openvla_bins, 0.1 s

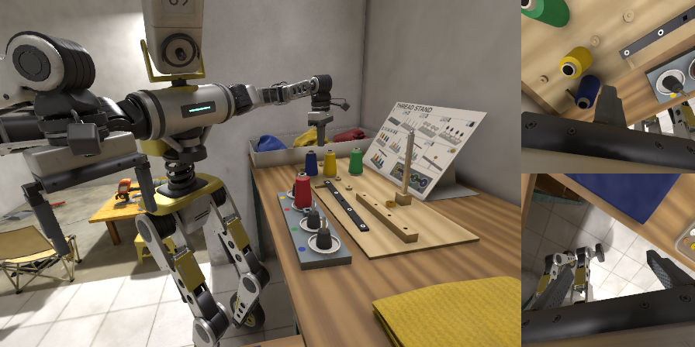R -216 70 352, 9 93 35, -61 33 -72, 110. L 227 -115 916, 9 93 36, -63 33 -71, 0. Base. Camera 1208, -9 -93 -35

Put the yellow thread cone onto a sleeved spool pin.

128 128 128 128 128 128 255 131 128 131 128 128 128 2 128 128 128
